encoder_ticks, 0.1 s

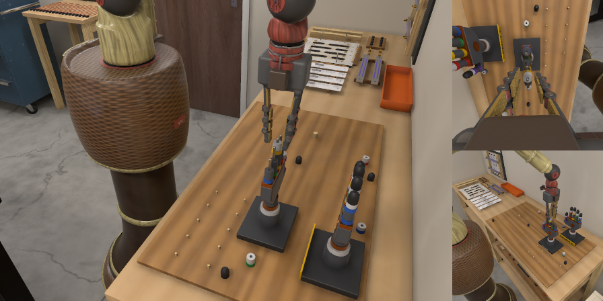R joints 19 17 31 86 0 46 67, 595 -188 282, 0 0 -100, -100 -7 0, 30. Torso joints 416. Base. Camera 783 -794 693, -37 72 -58, 89 46 0
2260,2247,2395,3024,2051,2571,2815,30,416,0,0,2048

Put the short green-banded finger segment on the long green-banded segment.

2294,2255,2373,2998,2051,2612,2827,35,416,0,0,2048
